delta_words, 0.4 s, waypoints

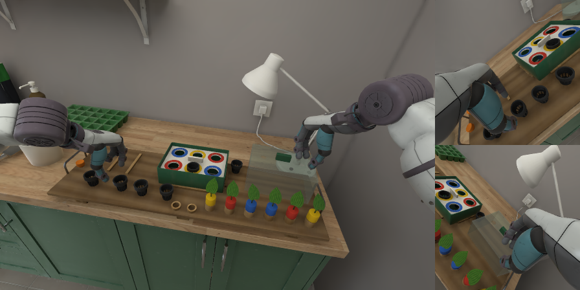R 284 344 468, 0 100 -1, -21 1 98, 25, tips 21 35 153, 34 81 154, 9 81 154. L -290 456 497, 1 100 3, -30 3 -95, 31, tips 22 -22 153, 22 -94 154, 9 -54 92. Base. Camera 1488, 4 56 82, 100 -8 0

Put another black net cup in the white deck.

R right 0 close 1t500500500i500500500m500500500 L right 11 down 36 away 2 tipaway 0 close 5t500495500i501504500m500500500 B500500500
